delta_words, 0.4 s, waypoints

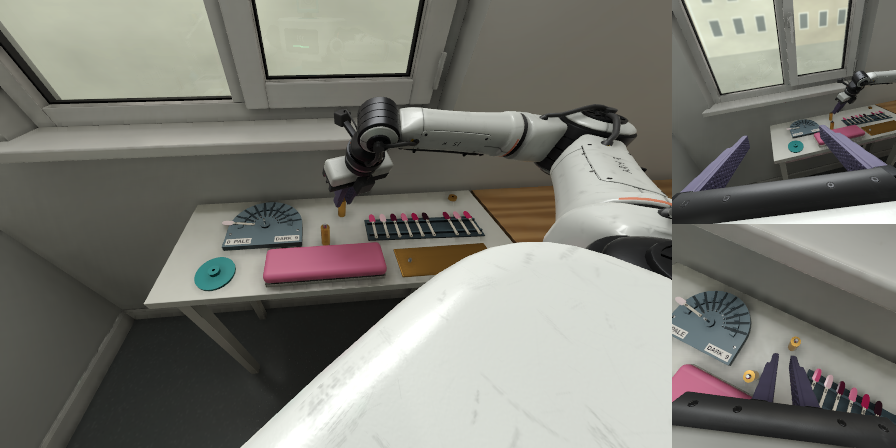R 18 363 453, -17 89 42, 92 -1 39, 20. L -347 103 -34, 5 32 94, 100 -2 -4, 128. Base. Head -40 45. Camera 470, 0 71 71, 100 0 0

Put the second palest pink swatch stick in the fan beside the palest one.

R right 102 down 10 away 5 cw 18 L right 0 B500500500 E501500
